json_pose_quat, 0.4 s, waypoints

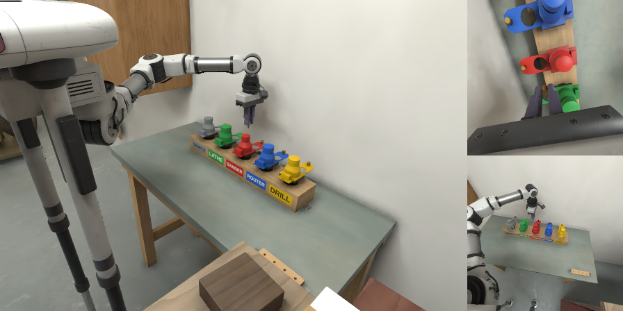R 784 -122 199, -1 0 -100, -99 11 1, 12. Base. Camera -78 -742 640, 68 54 -49, 64 -77 3
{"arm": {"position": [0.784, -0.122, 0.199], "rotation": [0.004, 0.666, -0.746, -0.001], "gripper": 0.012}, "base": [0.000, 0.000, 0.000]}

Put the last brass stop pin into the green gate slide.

{"arm": {"position": [0.841, -0.055, 0.154], "rotation": [-0.001, 0.666, -0.746, 0.001], "gripper": 0.000}}
